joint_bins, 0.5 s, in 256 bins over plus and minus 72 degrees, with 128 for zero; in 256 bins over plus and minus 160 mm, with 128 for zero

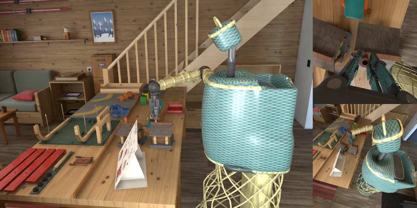R joints 136 87 40 128 89 86 -40, 518 -464 226, 0 -1 -100, -99 17 0, 22. Torso joints 711. Base. Camera 297 1369 951, 11 -94 -32, -99 -10 -4

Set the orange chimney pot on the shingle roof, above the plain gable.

126 127 126 128 126 124 128 29 128 128 128 128
